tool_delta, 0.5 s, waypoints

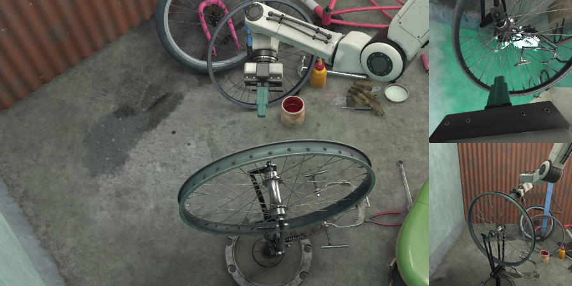R 8 986 700, -11 38 -92, 99 -1 -13, 0. Camera 1761, -10 84 53, 99 11 0

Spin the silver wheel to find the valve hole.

R452430609501486567500
